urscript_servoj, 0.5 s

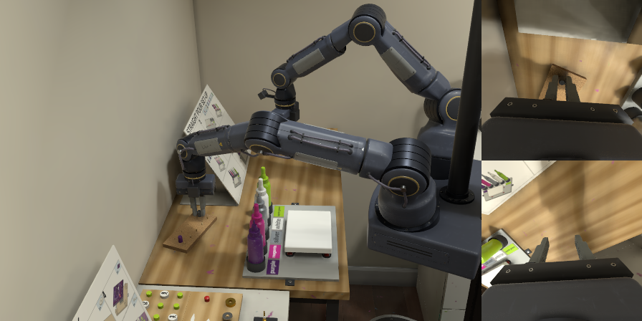R joints -36 55 -38 81 13 55 3, 542 -100 141, -1 0 -100, 0 -100 0, 52. L joints 13 73 20 46 -43 67 -54, 658 251 30, 0 0 -100, -91 -42 0, 14. Torso joints 577. Base. Camera -229 1335 951, 49 -73 -48, -85 -53 -6
servoj([-0.6289, 0.9618, -0.6603, 1.4197, 0.2260, 0.9618, 0.0553]) # right
rq_move(134) # right
servoj([0.2317, 1.2657, 0.3411, 0.7942, -0.7465, 1.1647, -0.9403]) # left
rq_move(222) # left
set_torso([0.577])
set_base([0.000, 0.000, 0.0000])

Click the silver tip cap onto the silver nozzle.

servoj([0.2323, 1.2298, 0.3491, 0.8302, -0.7481, 1.1727, -0.9284]) # left
rq_move(255) # left
set_base([0.000, 0.000, 0.0001])
